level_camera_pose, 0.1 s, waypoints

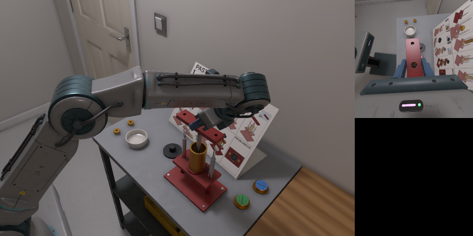R 71 483 550, -42 79 44, 72 -1 70, 40. Camera 1641, 1 65 76, 100 -2 0
R518621388458579544572499570040

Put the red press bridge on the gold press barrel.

R518621387458579545572499569027
